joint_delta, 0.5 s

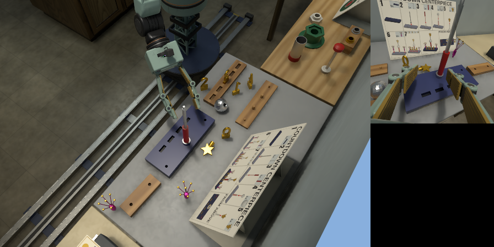R joints 63 50 116 136 47 11, 593 -739 139, 76 -37 -54, -44 -90 1, 83. Torso joints 156. Base. Camera 980 -1179 1077, -32 36 -87, 79 61 -4

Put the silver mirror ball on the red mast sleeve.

R513506536302521504500 B500500500
